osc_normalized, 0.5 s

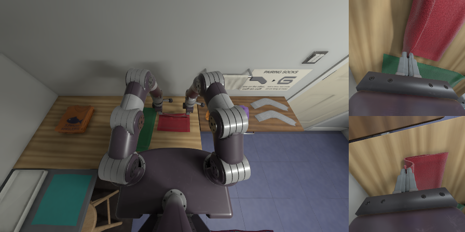R 485 -106 878, 1 0 -100, -100 1 -1, 4. L 495 112 869, -1 0 -100, -100 0 1, 5. Base. Head 0 60. Camera 10 0 1658, 50 0 -87, 0 -100 0

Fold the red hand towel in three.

[-0.294, 0.010, -0.095, 0.000, 0.000, 0.000, 0.92, -0.250, 0.015, -0.077, 0.000, 0.000, 0.000, 1.00, 0.000, 0.000, 0.000, 0.000, 0.000]
